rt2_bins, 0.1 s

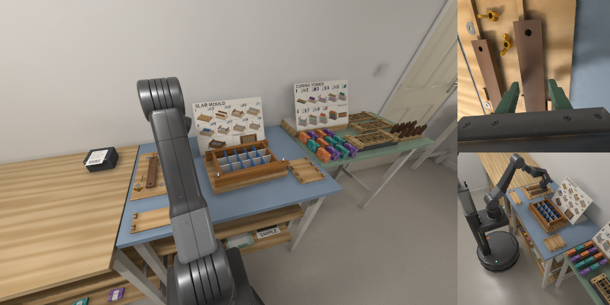R 651 88 896, 0 39 -92, 1 -92 -39, 48. Base. Camera -84 -22 1491, 75 -20 -62, -26 -97 0

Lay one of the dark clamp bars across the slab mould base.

0 128 130 125 128 128 128 143 128 128 128
